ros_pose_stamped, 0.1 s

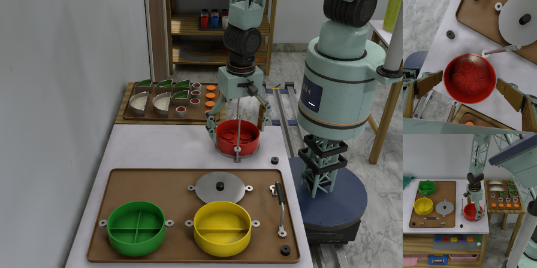R 545 157 52, -1 0 -100, 100 -6 -1, 162. Base. Camera 1088 1148 867, -31 -75 -59, -92 38 0
pose: {position: {x: 0.5447, y: 0.1572, z: 0.0515}, orientation: {x: -0.729, y: -0.684, z: 0.001, w: 0.003}}
gripper: {position: 0.1621}
base: {forward: 0.0000, left: 0.0000, turn_left: 0.000}

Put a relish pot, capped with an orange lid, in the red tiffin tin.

pose: {position: {x: 0.5480, y: 0.1547, z: 0.0945}, orientation: {x: -0.723, y: -0.691, z: 0.001, w: 0.003}}
base: {forward: 0.0001, left: -0.0001, turn_left: 0.000}
